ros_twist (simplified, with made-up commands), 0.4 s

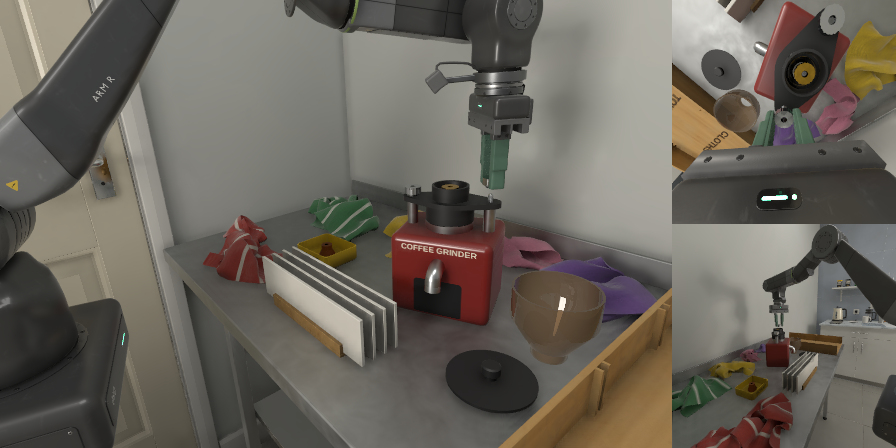R 735 -71 225, 0 0 -100, 34 94 0, 25. Base. Camera 306 -564 396, 31 88 -35, 93 -36 -7

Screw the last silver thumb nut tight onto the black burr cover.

twist: {linear: {x: 0.002, y: 0.002, z: -0.010}, angular: {x: 0.01, y: -0.02, z: 0.09}}
gripper: {position: 0.016}
cmd_vel: {linear: {x: 0.000, y: 0.000}, angular: {z: 0.000}}
